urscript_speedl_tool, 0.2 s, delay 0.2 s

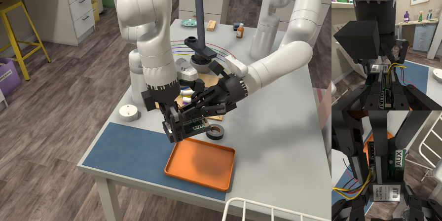R 20 484 497, 19 98 -9, 29 -14 -95, 64. L 66 459 537, -89 32 -33, -30 14 94, 15. Camera 670, 0 65 76, 100 0 0

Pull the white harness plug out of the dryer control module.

speedl(in_tool([0.000, 0.000, 0.000, 0.00, 0.00, 0.00]), a=5) # right
rq_move(92) # right
speedl(in_tool([-0.001, 0.001, 0.003, 0.00, 0.00, 0.00]), a=5) # left
rq_move(255) # left
